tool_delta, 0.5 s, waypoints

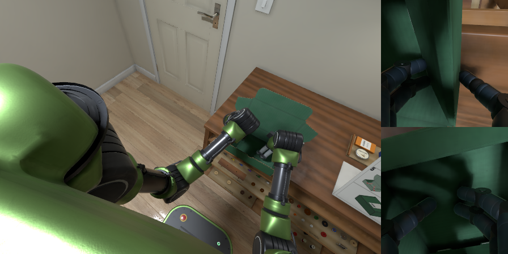R 345 732 343, -15 98 9, -67 -4 -74, 23, tips 0 -19 143, 12 24 144, -12 19 146. L 226 709 427, 36 92 15, -70 16 70, 36, tips 0 26 146, 12 -30 147, -12 -24 146. Base. Head 33 57. Camera 1550, 0 84 54, 100 0 0

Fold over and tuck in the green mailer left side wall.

R503502515499500500500t500499501i500497502m500499500 L509511514490515507464t500475490i500519495m500518495 B500500500
